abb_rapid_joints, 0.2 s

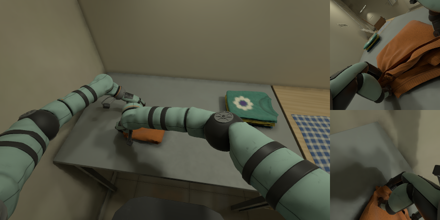R joints 82 -8 -89 52 79 -48 19, 426 229 15, 14 -16 -98, 24 96 -12, 9, tips 13 32 101, 17 52 103, 3 55 103. L joints 54 42 -51 52 133 -73 -62, 563 222 15, 2 -13 -99, -18 98 -13, 4, tips 14 -37 100, 17 -52 103, 4 -55 103. Torso joints 274. Base. Head 8 46. Camera 120 12 596, 62 10 -78, 14 -99 -1
T_ROB_R: MoveAbsJ [81.9,-8.4,-89.3,51.7,78.9,-48.4,18.9], vmax, fine, tool0;
T_ROB_R: g_MoveTo 8.8;
T_ROB_R: Set_thumb [12.8,32.1,100.8];
T_ROB_R: Set_index [16.9,51.9,103.1];
T_ROB_R: Set_middle [3.3,55.0,103.0];
T_ROB_L: MoveAbsJ [53.6,42.2,-50.5,51.9,132.8,-73.0,-61.9], vmax, fine, tool0;
T_ROB_L: g_MoveTo 4.2;
T_ROB_L: Set_thumb [13.9,-36.6,99.6];
T_ROB_L: Set_index [17.2,-52.4,103.3];
T_ROB_L: Set_middle [3.6,-54.6,103.3];
Set_torso [274.5];
Set_base [0.0,0.0,0.0];
Set_head [8.0,46.0];

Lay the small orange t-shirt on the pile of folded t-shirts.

T_ROB_R: MoveAbsJ [82.0,-8.4,-89.5,51.8,79.2,-49.4,19.7], vmax, fine, tool0;
T_ROB_R: g_MoveTo 0.0;
T_ROB_R: Set_thumb [16.6,55.1,88.6];
T_ROB_R: Set_index [16.9,34.4,96.2];
T_ROB_R: Set_middle [3.8,45.4,100.6];
T_ROB_L: MoveAbsJ [53.5,41.6,-50.1,50.9,133.3,-73.6,-62.8], vmax, fine, tool0;
T_ROB_L: g_MoveTo 0.0;
T_ROB_L: Set_thumb [17.0,-55.9,88.7];
T_ROB_L: Set_index [17.2,-35.1,96.5];
T_ROB_L: Set_middle [3.6,-46.0,100.6];
Set_base [0.0,0.3,0.0];
Set_head [7.9,46.0];
